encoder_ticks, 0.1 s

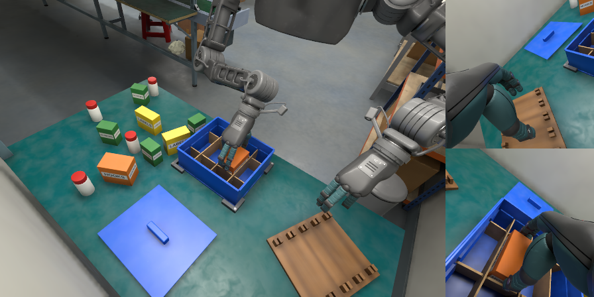R joints 23 7 -53 104 -9 -94 60, 476 14 82, -1 0 -100, 99 -16 -1, 83, tips 15 0 124, 24 99 126, 6 97 125, -10 43 56. L joints 43 69 -52 111 65 -53 14, 535 296 178, 0 0 -100, -90 44 0, 70, tips 15 -4 124, 24 -89 126, 7 -89 126, -10 -40 66. Torso joints 399. Base. Camera 922 167 630, -61 -27 -74, -48 87 8
2310,2131,1449,3226,1941,974,2731,83,15,0,124,24,99,126,6,97,125,-10,43,56,2543,2834,1457,3315,2789,1442,2203,70,15,-4,124,24,-89,126,7,-89,126,-10,-40,66,399,0,0,2048

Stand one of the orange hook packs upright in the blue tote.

2313,2136,1443,3224,1945,976,2738,85,15,-2,124,24,101,126,6,99,125,-10,42,56,2543,2834,1457,3315,2790,1442,2202,70,15,-4,124,24,-89,126,7,-89,126,-10,-40,66,399,0,0,2048
